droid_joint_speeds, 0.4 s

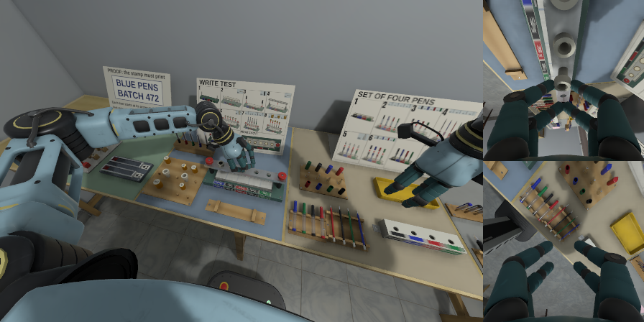R joints 141 68 -124 119 112 -94 87, 391 -278 258, 0 0 -100, 76 -65 0, 30, tips 19 -23 131, 19 23 131, -19 24 131, -19 -23 131. L joints 89 52 -96 108 -79 56 50, 475 90 129, 10 -50 -86, 99 0 11, 19, tips 19 16 131, 19 -19 131, -19 -6 128, -19 6 128. Torso joints 655. Base. Head 15 50. Camera 127 20 569, 62 17 -77, 26 -97 0

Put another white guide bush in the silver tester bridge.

[0.00, 0.00, 0.00, 0.00, 0.00, 0.00, 0.00, 0.73, 0.000, 0.000, 0.000, 0.000, 0.000, 0.000, 0.000, 0.000, 0.000, 0.000, 0.000, 0.000, -0.06, -0.15, 0.03, -0.30, 0.24, 0.18, -0.14, 0.96, 0.000, 0.001, 0.003, 0.000, 0.003, 0.000, 0.000, 0.000, 0.000, 0.000, 0.000, 0.000, 0.000, 0.000, 0.000, 0.000, 0.00, 0.00]
